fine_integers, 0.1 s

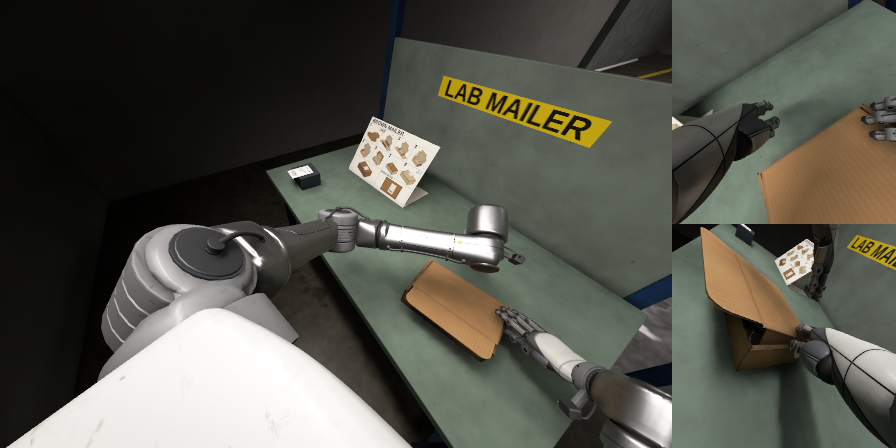R 547 -179 912, 4 5 -100, 71 70 6, 41, tips 30 105 101, 30 157 102, 5 167 108, -19 157 105. L 648 33 981, -26 1 -97, -97 1 26, 40, tips 30 -104 101, 29 -155 105, 5 -166 110, -19 -156 106. Base. Camera 115 53 1566, 51 48 -72, 69 -73 0
54725,-17888,91202,11976,28797,922,4120,3044,10469,10109,2994,15706,10209,527,16711,10825,-1866,15654,10513,64799,3287,98118,20755,-20921,-2787,3977,3032,-10411,10143,2896,-15457,10488,490,-16559,11005,-1903,-15638,10556,0,0,0

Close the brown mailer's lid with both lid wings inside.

54615,-17963,90785,12014,28867,574,2613,2981,10427,10166,2994,15006,10910,427,16311,11325,-1943,15630,10585,65360,1932,98019,20630,-20771,-2944,3979,3078,-10401,10151,2894,-15502,10431,504,-16505,11045,-1899,-15639,10556,1,3,1
